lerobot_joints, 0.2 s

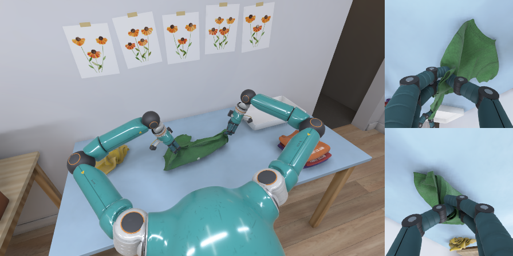R joints 110 94 -62 102 114 -80 -120, 536 -286 149, 17 33 -93, -92 40 -2, 0, tips 0 1 140, 12 0 143, -12 8 147. L joints 123 60 -60 112 -80 82 105, 482 21 175, 16 -35 -92, 92 39 2, 0, tips 0 3 140, 12 -6 144, -12 -7 145. Torso joints 323. Base. Camera -246 116 843, 77 -20 -60, -30 -95 -6
{"right_j1.pos": 109.7, "right_j2.pos": 94.2, "right_j3.pos": -61.8, "right_j4.pos": 102.2, "right_j5.pos": 113.6, "right_j6.pos": -79.8, "right_j7.pos": -120.0, "right_grip.pos": 0, "right_thumb_x.pos": 0.0, "right_thumb_y.pos": 0.9, "right_thumb_z.pos": 140.0, "right_index_x.pos": 11.5, "right_index_y.pos": 0.2, "right_index_z.pos": 142.6, "right_middle_x.pos": -11.5, "right_middle_y.pos": 8.2, "right_middle_z.pos": 146.6, "left_j1.pos": 123.1, "left_j2.pos": 60.5, "left_j3.pos": -60.2, "left_j4.pos": 112.0, "left_j5.pos": -79.6, "left_j6.pos": 82.2, "left_j7.pos": 105.1, "left_grip.pos": 0, "left_thumb_x.pos": 0.0, "left_thumb_y.pos": 2.6, "left_thumb_z.pos": 140.2, "left_index_x.pos": 11.5, "left_index_y.pos": -6.2, "left_index_z.pos": 144.2, "left_middle_x.pos": -11.5, "left_middle_y.pos": -7.5, "left_middle_z.pos": 144.7, "t1.pos": 323.1, "forward.pos": 0.0, "left.pos": 0.0, "turn_left.pos": 0.0}

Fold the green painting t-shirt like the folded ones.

{"right_j1.pos": 108.3, "right_j2.pos": 94.9, "right_j3.pos": -62.3, "right_j4.pos": 106.0, "right_j5.pos": 112.6, "right_j6.pos": -80.8, "right_j7.pos": -121.1, "right_grip.pos": 0, "right_thumb_x.pos": 0.0, "right_thumb_y.pos": 20.6, "right_thumb_z.pos": 126.6, "right_index_x.pos": 11.5, "right_index_y.pos": -15.1, "right_index_z.pos": 133.7, "right_middle_x.pos": -11.5, "right_middle_y.pos": -17.1, "right_middle_z.pos": 132.2, "left_j1.pos": 122.0, "left_j2.pos": 59.5, "left_j3.pos": -61.2, "left_j4.pos": 114.4, "left_j5.pos": -78.9, "left_j6.pos": 83.2, "left_j7.pos": 104.4, "left_grip.pos": 0, "left_thumb_x.pos": 0.0, "left_thumb_y.pos": -17.0, "left_thumb_z.pos": 127.4, "left_index_x.pos": 11.5, "left_index_y.pos": 12.9, "left_index_z.pos": 133.8, "left_middle_x.pos": -11.5, "left_middle_y.pos": 12.6, "left_middle_z.pos": 133.3, "t1.pos": 323.1, "forward.pos": 0.1, "left.pos": 0.2, "turn_left.pos": 0.0}
